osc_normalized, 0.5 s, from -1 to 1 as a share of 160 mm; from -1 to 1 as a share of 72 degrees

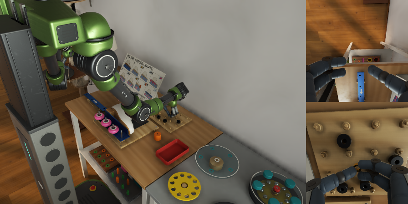R 630 -134 27, 0 1 -100, -3 -100 -1, 1, tips 0 -10 128, 12 10 130, -12 8 129. L 376 600 182, 0 -1 -100, 98 -20 0, 39, tips 0 28 129, 12 -27 131, -12 -27 131. Base. Camera -333 -908 960, 60 57 -56, 71 -71 3

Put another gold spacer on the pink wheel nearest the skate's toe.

[0.000, 0.000, 0.005, 0.000, 0.000, 0.000, 1.00, 0.000, 0.000, 0.000, 0.000, -0.009, -0.001, 0.000, 0.002, 0.008, 0.000, 0.000, 0.000, 0.000, 0.000, 0.000, 0.39, 0.000, 0.000, 0.000, 0.000, 0.000, 0.000, 0.000, 0.000, 0.000, 0.000, 0.000, 0.000]
